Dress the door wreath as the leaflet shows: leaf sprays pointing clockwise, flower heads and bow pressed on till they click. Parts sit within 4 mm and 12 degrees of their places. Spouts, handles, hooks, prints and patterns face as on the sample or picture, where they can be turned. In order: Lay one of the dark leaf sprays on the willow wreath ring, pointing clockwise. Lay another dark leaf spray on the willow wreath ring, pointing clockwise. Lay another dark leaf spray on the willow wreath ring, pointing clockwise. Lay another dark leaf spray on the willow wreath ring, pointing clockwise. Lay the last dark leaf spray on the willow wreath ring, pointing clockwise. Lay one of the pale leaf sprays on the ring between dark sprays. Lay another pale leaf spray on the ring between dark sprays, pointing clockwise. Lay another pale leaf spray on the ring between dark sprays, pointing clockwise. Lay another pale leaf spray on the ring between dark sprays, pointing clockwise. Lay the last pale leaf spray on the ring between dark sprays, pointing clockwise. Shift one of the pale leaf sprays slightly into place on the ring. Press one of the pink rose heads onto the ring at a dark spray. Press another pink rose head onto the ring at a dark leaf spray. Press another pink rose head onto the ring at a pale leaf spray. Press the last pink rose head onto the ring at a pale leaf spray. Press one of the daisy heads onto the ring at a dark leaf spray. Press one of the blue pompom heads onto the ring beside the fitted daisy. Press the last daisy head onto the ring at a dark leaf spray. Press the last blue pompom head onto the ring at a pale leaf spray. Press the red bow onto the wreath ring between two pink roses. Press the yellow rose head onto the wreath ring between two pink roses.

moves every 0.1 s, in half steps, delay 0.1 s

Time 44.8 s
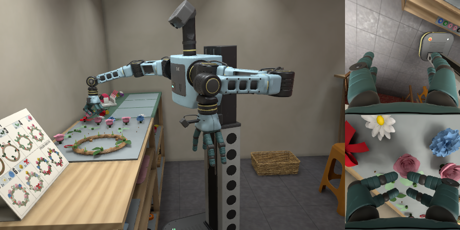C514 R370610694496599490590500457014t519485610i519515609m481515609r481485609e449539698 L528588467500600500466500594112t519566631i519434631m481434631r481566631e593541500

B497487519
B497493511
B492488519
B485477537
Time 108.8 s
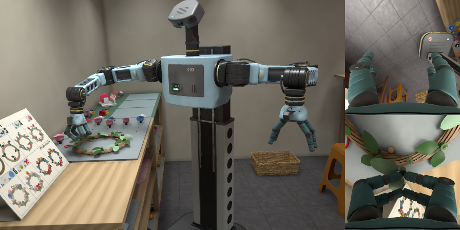C514 R387608568494599491587501451004t519491609i519511609m481506608r481494608e411542646 L598589481500600500421500562112t519566631i519434631m481434631r481566631e636541548

hold
hold
R503500500
hold
R501500501
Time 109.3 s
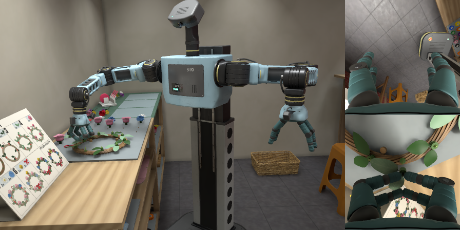C514 R390609566494599490586500450004t519491609i519511609m481506608r481494608e410543646 L598589481500600500421500562112t519566631i519434631m481434631r481566631e636541548

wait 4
R500500503
hold
hold
R499508504501518499500
R496516507501534499500
R496526507501538499500
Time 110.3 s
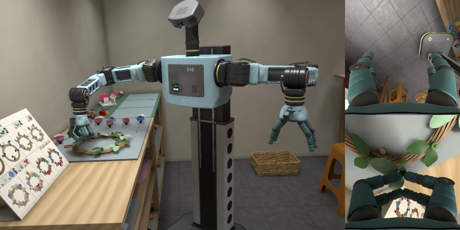C514 R390609567494599491584500446004t519491609i519511609m481506608r481494608e410543646 L598589481500600500421500562112t519566631i519434631m481434631r481566631e636541548

R497528506500530500500
R499526504500518500500
R500520503i500491494
R500518503
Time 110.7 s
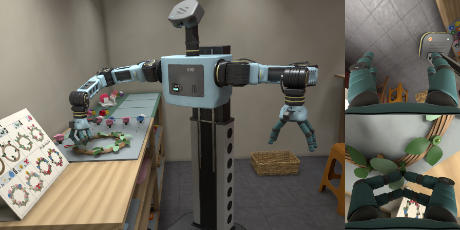C514 R389614568494599492574500433004t519491609i519511609m481506608r481494608e410544645 L598589481500600500421500562112t519566631i519434631m481434631r481566631e636541548

R501518501
R501520501e498498496
R501522501
R501520501
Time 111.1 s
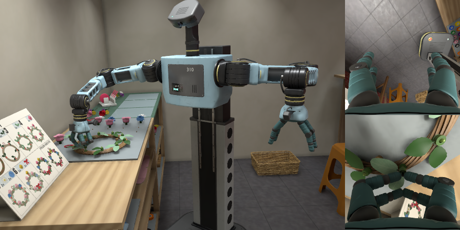C514 R389617568493600493574500433003t519491609i519510609m481506608r481494608e410544644 L598589481500600500421500562112t519566631i519434631m481434631r481566631e636541548

R501516501
R501510501
hold
hold
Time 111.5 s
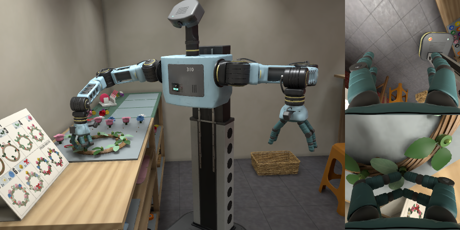C514 R389620568493600493574500433003t519491609i519510609m481506608r481494608e410545644 L598589481500600500421500562112t519566631i519434631m481434631r481566631e636541548

hold
hold
hold
Rt500503498i500494496m500497498r500503498
R499498501t500501499i500499499m500499499r500501499
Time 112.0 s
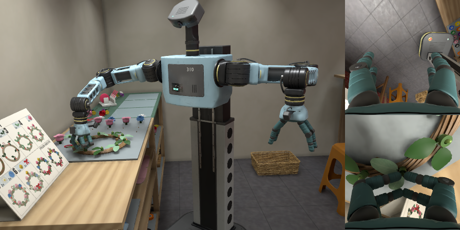C514 R389620568493600493574500433003t519491609i519510609m481506608r481494608e410545643 L598589481500600500421500562112t519566631i519434631m481434631r481566631e636541548

R499492501t500498500i500502500m500502500r500498500
R499486504t500496500i500504500m500504500r500496500
R495472512500498500500t500493500i500507500m500507500r500493500
R489460525500496500500t500495500i500504500r500493501
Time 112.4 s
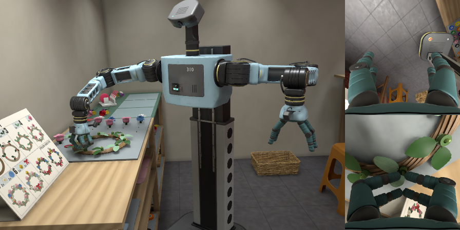C514 R389619568493599492574500433008t519488609i519512609m481509608r481492608e410545644 L598589481500600500421500562112t519566631i519434631m481434631r481566631e636541548

R469458553500488500500m500505501
R451466582500482500500
R433478611500476500500
R421488631501472501500
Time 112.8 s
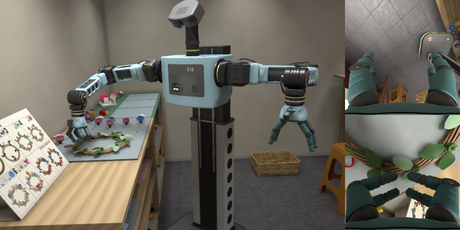C514 R384613576494599492578500438015t519485609i519516609m481514609r481486609e412542650 L598589481500600500421500562112t519566631i519434631m481434631r481566631e636541548

R414494641500470503500i500499500
R412498647500468503500m500501500r500499500
R412500647500468500500
R412502647500466500500
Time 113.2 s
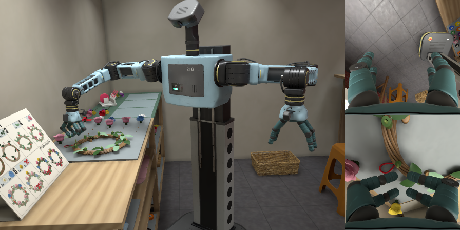C514 R370612599495599491588500452015t519484609i519515609m481515609r481486609e418537660 L598588481500600500421500562112t519566631i519434631m481434631r481566631e636541548

R412504647501466501500
R415508644500468503500
R424508630500472503500
R437510610501476501500
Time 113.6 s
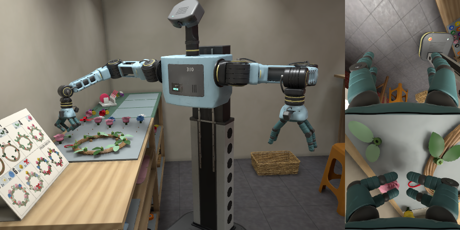C514 R355613622497599489595499469014t519484609i519515609m481515609r481485609e420535664 L598588482500600500421500562112t519566631i519434631m481434631r481566631e636541548

R456506576501482501500
R474504544
R487502521
R496502507501498501500
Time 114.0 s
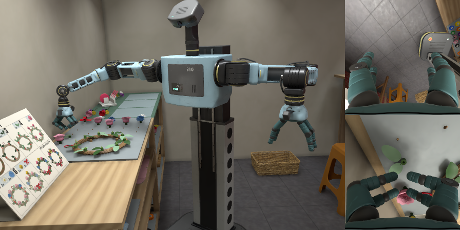C514 R348614635498599489598500478014t519484609i519515609m481515609r481485609e419536662 L598588482500600500421500562112t519566631i519434631m481434631r481566631e636541548

hold
hold
hold
R501500499
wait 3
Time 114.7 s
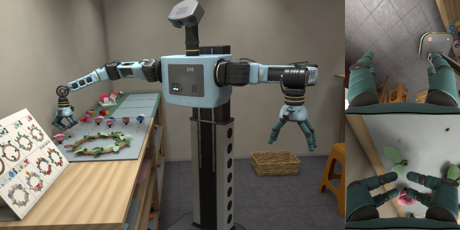C514 R347614635498599490598500479014t519484609i519515609m481515609r481485609e419537662 L598588482500600500421500562112t519566631i519434631m481434631r481566631e636541548

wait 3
R507512498
R512524495
R512538495
R510546495
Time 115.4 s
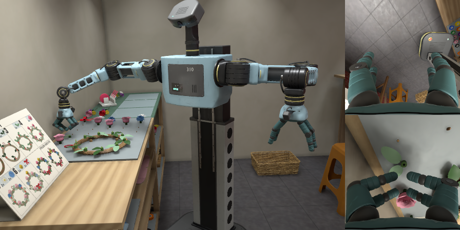C514 R348617635498599490598500479014t519484609i519515609m481515609r481485609e419537662 L598588482500600500421500562112t519566631i519434631m481434631r481566631e636541548

R507544498
R503536500
R501524501
R501516501t500505500i500495500m500495500r500505500
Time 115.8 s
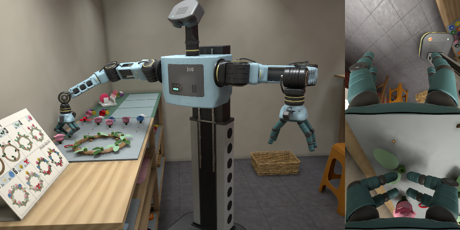C514 R349624634498599490598500479014t519484609i519515609m481515609r481485609e418539660 L598588482500600500421500562112t519566631i519434631m481434631r481566631e636541548

R501510501
Rt500505500i500495500
Rt500505500i500495500m500495500r500505500
Rt500500499i500500499m500495500r500505500
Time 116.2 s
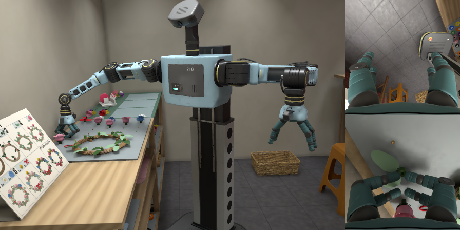C514 R349625634498599490598500479006t519489609i519511610m481511609r481489609e417539660 L598588482500600500421500562112t519566631i519434631m481434631r481566631e636541548

Rm500495500r500505500
Rt500501499i500499499m500497500r500502500
Rt500503499i500496498m500499498r500501498
Rt500504499i500495498m500498497r500502497
hold
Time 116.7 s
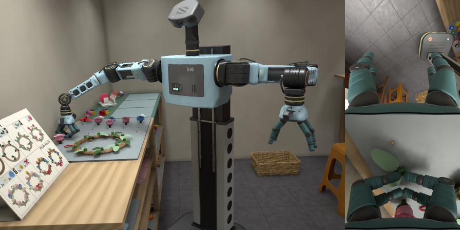C514 R349625634498599490598500479005t519490609i519510609m481507609r481493609e417539660 L598588482500600500421500562112t519566631i519434631m481434631r481566631e636541548

R500498500t500504498i500494497m500497498r500503498
R500494500i500493496m500497498r500503498
R500488500t500505497i500492495m500496497r500504497
R503472497500504500500
R505450491500510500500
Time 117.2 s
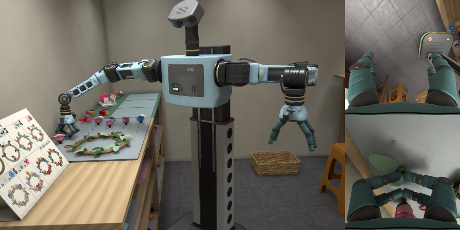C514 R349625634498599490598500479003t519490609i519510609m481506608r481494608e417539660 L598588482500600500421500562112t519566631i519434631m481434631r481566631e636541548

R512432478500526500500t500503498i500495497m500499499r500502499
R519422458500548500500m500499500r500501500
R526430440500572500500m500499499r500502499
R534448426500592500500i500494496m500497498
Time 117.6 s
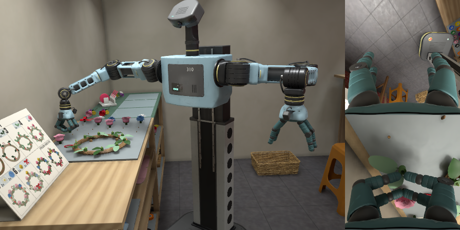C514 R350616631496599490594500467004t519490609i519510609m481507608r481494608e420536663 L598588482500600500421500562112t519566631i519434631m481434631r481566631e636541548

R539468417500604500500t500504498r500503498
R542484414499610501500t500505497i500493495m500496497r500504497
R546494415497612500500i500492495m500495497r500505497
R549498418497612500500t500505496i500492494
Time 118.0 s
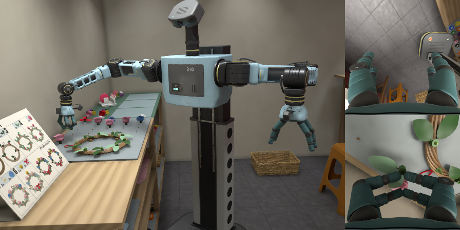C514 R356609619491599494563501423003t519490609i519510609m481506608r481494608e421534664 L598588482500600500421500562112t519566631i519434631m481434631r481566631e636541548

R548498422497606500500
R543500434499592499500
R534500450499570499500i500491494
R524500468499546499500
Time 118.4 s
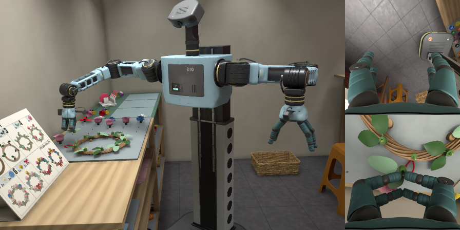C514 R363608606489599499509500400003t519491609i519510610m481506608r481494608e419535662 L598588481500600500421500562112t519566631i519434631m481434631r481566631e636541548

R513500482500526500500
R507500493500512500500
Rt500503498i500493495m500498498r500502498
Rt500502499i500495496m500499499r500501499
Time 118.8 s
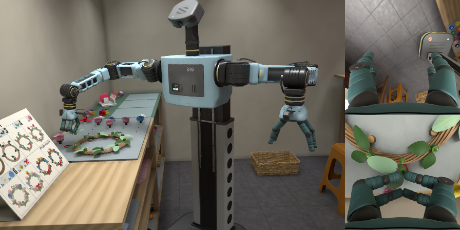C514 R366609602489599502488501401003t519491609i519510610m481506608r481494608e417537660 L598588481500600500421500562112t519566631i519434631m481434631r481566631e636541548

hold
hold
Rr500501499
hold
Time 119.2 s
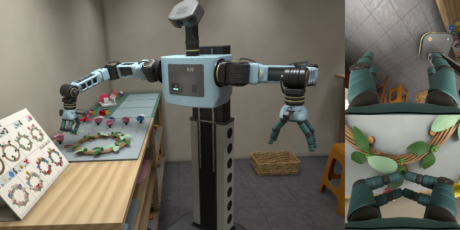C514 R366609602489599502488500401003t519491609i519510610m481507608r481494608e417537660 L598588481500600500421500562112t519566631i519434631m481434631r481566631e636541548

R501500501
hold
hold
hold
R499506504500516500500
